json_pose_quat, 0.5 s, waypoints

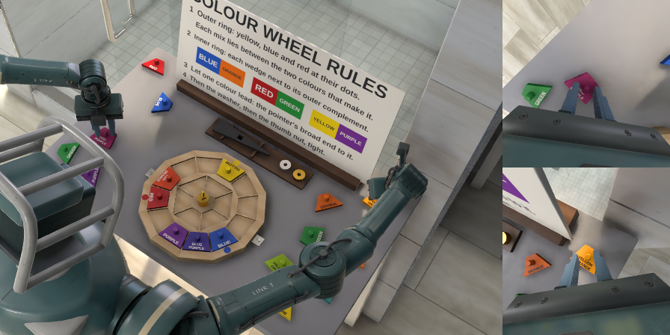R 687 -363 53, 33 27 -90, 64 -77 1, 27. L 450 309 28, 0 0 -100, 64 -77 0, 27. Base. Camera -205 -528 1401, 47 29 -83, 56 -83 4
{"right": {"position": [0.687, -0.363, 0.053], "rotation": [0.073, -0.917, -0.333, -0.209], "gripper": 0.027}, "left": {"position": [0.450, 0.309, 0.028], "rotation": [0.000, -0.941, -0.340, 0.001], "gripper": 0.027}, "base": [0.000, 0.000, 0.000]}

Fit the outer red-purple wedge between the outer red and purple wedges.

{"left": {"position": [0.449, 0.310, 0.016], "rotation": [0.000, -0.941, -0.339, 0.000], "gripper": 0.008}}
